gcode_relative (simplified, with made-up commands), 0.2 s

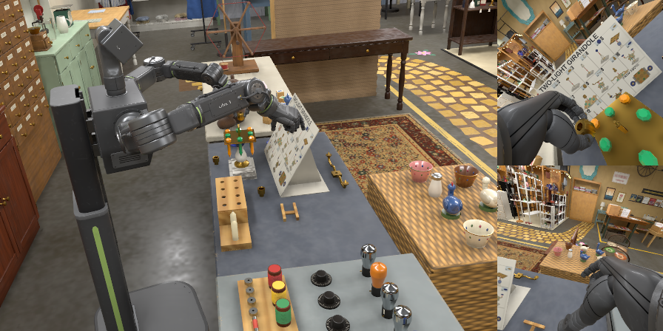R 501 -359 398, 21 44 -87, 90 -44 0, 53, tips 12 -5 104, 12 84 105, 5 37 62, -8 34 55, -18 33 50. L 533 203 241, 0 0 -100, -97 25 0, 23, tips 13 -21 104, 20 -56 105, 5 -58 105, -8 -35 47, -18 -35 43. Base. Camera -21 -1568 961, 27 84 -46, 94 -34 -7

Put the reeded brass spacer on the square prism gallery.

T1 G91 G1 X-0.1 Y-0.4 Z0.0 A0.0 B0.0 C0.0 S52.7
T2 G91 G1 X-12.4 Y-19.5 Z11.5 A0.0 B0.0 C0.0 S8.4
